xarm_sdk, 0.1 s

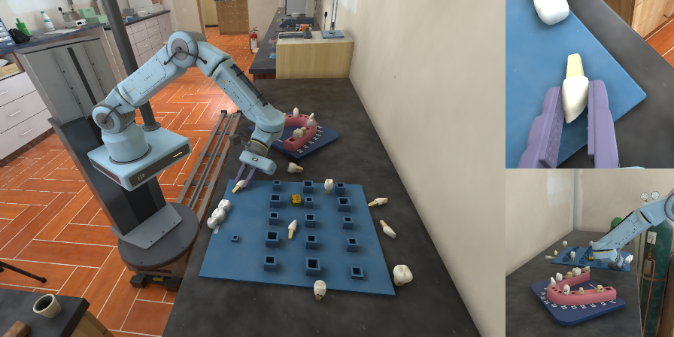R 627 37 22, 0 -83 -56, -100 -1 1, 20. Camera 1017 -368 491, -51 61 -61, 79 61 -6
arm.set_servo_cartesian([626.6, 37.4, 22.0, 178.9, -55.8, -88.4])
arm.set_gripper_position(238)

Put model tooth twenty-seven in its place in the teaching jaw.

arm.set_servo_cartesian([625.8, 39.5, 28.0, 178.9, -55.8, -88.4])
arm.set_gripper_position(3)
